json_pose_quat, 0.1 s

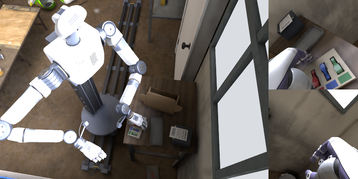R 499 -330 223, 37 6 -93, 91 16 37, 11, tips 15 28 124, 15 65 125, 6 44 75, -10 41 66, -21 39 59. L 504 -25 24, 0 0 -100, -95 -31 0, 96, tips 15 11 123, 21 -104 125, 4 -105 125, -13 -105 122, -28 -103 103. Base. Camera 812 -361 1435, -32 35 -88, 77 63 -3
{"right": {"position": [0.499, -0.330, 0.223], "rotation": [0.124, 0.631, 0.752, 0.145], "gripper": 0.011, "thumb": [0.015, 0.028, 0.124], "index": [0.015, 0.065, 0.125], "middle": [0.006, 0.044, 0.075], "ring": [-0.010, 0.041, 0.066], "little": [-0.021, 0.039, 0.059]}, "left": {"position": [0.504, -0.025, 0.024], "rotation": [0.002, 0.811, -0.585, 0.000], "gripper": 0.096, "thumb": [0.015, 0.011, 0.123], "index": [0.021, -0.104, 0.125], "middle": [0.004, -0.105, 0.125], "ring": [-0.013, -0.105, 0.122], "little": [-0.028, -0.103, 0.103]}, "base": [0.000, 0.000, 0.000]}

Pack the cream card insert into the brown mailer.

{"right": {"gripper": 0.010, "index": [0.015, 0.064, 0.125], "ring": [-0.010, 0.041, 0.065], "little": [-0.022, 0.039, 0.060]}, "left": {"position": [0.504, -0.025, 0.016], "middle": [0.004, -0.104, 0.125]}}
